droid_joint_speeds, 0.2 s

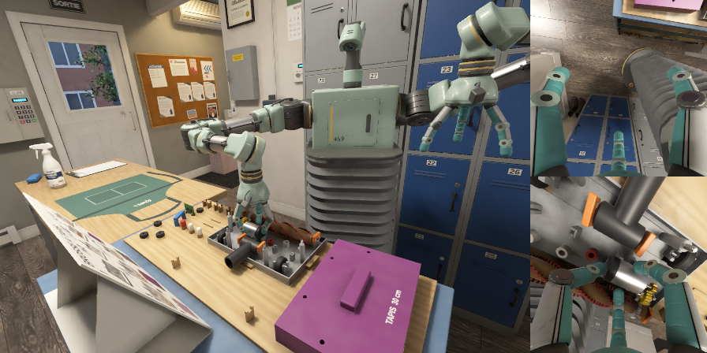R joints 81 59 -87 123 -131 108 -35, 403 -281 61, 0 -1 -100, -43 -90 1, 47, tips 0 -28 146, 28 16 147, -29 17 147. L joints 127 52 -97 127 -97 115 -41, 344 224 287, 0 0 -100, 21 -98 0, 142, tips 0 82 147, 71 -41 147, -71 -41 147. Torso joints 368. Base. Camera 1006 -72 445, -91 -25 -34, -24 97 -7

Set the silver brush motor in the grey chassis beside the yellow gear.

[0.34, 0.42, 0.04, 0.06, 0.22, 0.23, -0.48, 0.86, 0.000, 0.060, -0.017, -0.075, -0.047, -0.028, 0.074, -0.041, -0.028, 0.00, 0.00, 0.00, 0.01, 0.00, 0.00, 0.01, 0.00, 0.000, 0.000, 0.000, 0.000, 0.000, 0.000, 0.000, 0.000, 0.000, 0.000, 0.000, 0.000, 0.00]
